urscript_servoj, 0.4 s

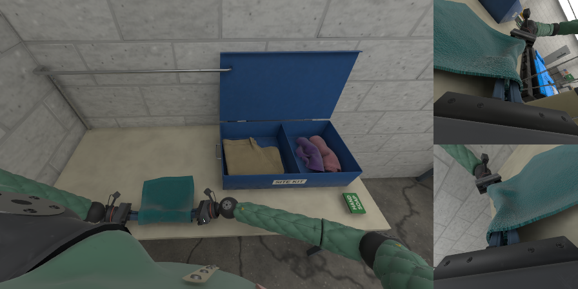R joints 40 20 -98 98 -64 23 -52, 361 272 39, -36 88 -30, 83 16 -53, 8. L joints 24 83 -100 107 24 45 -143, 297 427 38, 36 -88 -30, -71 -47 53, 7. Torso joints 925. Base. Head 20 49. Camera 132 34 861, 62 22 -76, 34 -94 0
servoj([0.6905, 0.3503, -1.7054, 1.7189, -1.1104, 0.4016, -0.9007]) # right
rq_move(236) # right
servoj([0.4245, 1.4549, -1.7471, 1.8748, 0.4271, 0.7921, -2.4978]) # left
rq_move(239) # left
set_torso([0.925])
set_base([0.000, 0.000, 0.0000])
set_head([0.3506, 0.8511])

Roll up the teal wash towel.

servoj([0.7116, 0.3484, -1.7370, 1.7245, -1.1435, 0.3763, -0.9237]) # right
rq_move(241) # right
servoj([0.4159, 1.4554, -1.7441, 1.8797, 0.4326, 0.7641, -2.5667]) # left
rq_move(241) # left
set_torso([0.926])
set_base([0.000, 0.000, 0.0004])
